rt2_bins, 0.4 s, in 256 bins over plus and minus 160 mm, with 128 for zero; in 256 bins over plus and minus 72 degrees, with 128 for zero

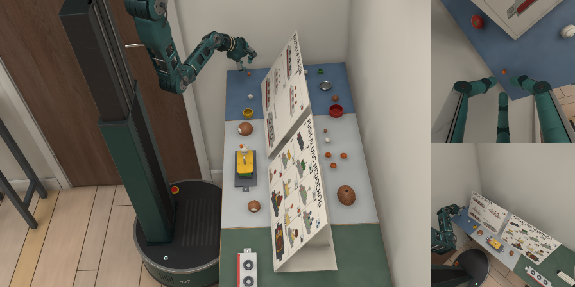R 330 357 82, 21 29 -93, -88 -35 -31, 28, tips 0 -22 152, 19 11 152, -19 11 152. Base. Camera 450 -1311 1417, -12 67 -73, 99 5 -12

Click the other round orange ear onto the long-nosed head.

0 130 130 125 125 132 128 207 128 128 128 128 128 128 128 128 128 128 128 128
